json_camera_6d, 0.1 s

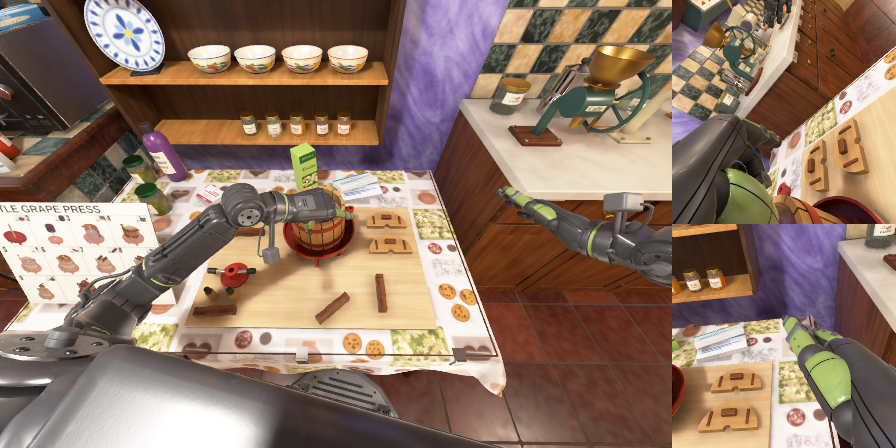R 331 11 491, -63 29 71, 32 -74 59, 28, tips 55 104 74, 26 141 100, 5 154 102, -18 145 97, -40 123 85. L -17 -1 587, 26 30 92, -92 37 14, 68, tips 15 9 124, 18 -105 124, 6 -43 79, -10 -40 66, -22 -39 59. Base. Camera 675, 0 -63 -78
{"right": {"position": [0.331, 0.011, 0.491], "rotation": [-0.705, -0.600, -0.379, 0.317, -0.744, 0.588], "gripper": 0.028, "thumb": [0.055, 0.104, 0.074], "index": [0.026, 0.141, 0.100], "middle": [0.005, 0.154, 0.102], "ring": [-0.018, 0.145, 0.097], "little": [-0.040, 0.123, 0.085]}, "left": {"position": [-0.017, -0.001, 0.587], "rotation": [0.297, 0.881, -0.368, -0.919, 0.369, 0.141], "gripper": 0.068, "thumb": [0.015, 0.009, 0.124], "index": [0.018, -0.105, 0.124], "middle": [0.006, -0.043, 0.079], "ring": [-0.010, -0.040, 0.066], "little": [-0.022, -0.039, 0.059]}, "base": [0.000, 0.000, 0.000]}

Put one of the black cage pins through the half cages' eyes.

{"right": {"position": [0.331, 0.011, 0.491], "rotation": [-0.705, -0.600, -0.378, 0.317, -0.744, 0.588], "gripper": 0.028, "thumb": [0.055, 0.104, 0.074], "index": [0.026, 0.144, 0.096], "middle": [0.005, 0.154, 0.102], "ring": [-0.018, 0.144, 0.098], "little": [-0.040, 0.123, 0.085]}, "left": {"position": [-0.017, -0.001, 0.587], "rotation": [0.297, 0.881, -0.368, -0.919, 0.369, 0.141], "gripper": 0.070, "thumb": [0.015, 0.013, 0.123], "index": [0.015, -0.106, 0.124], "middle": [0.006, -0.044, 0.074], "ring": [-0.010, -0.040, 0.066], "little": [-0.021, -0.039, 0.059]}, "base": [0.000, 0.000, 0.000]}
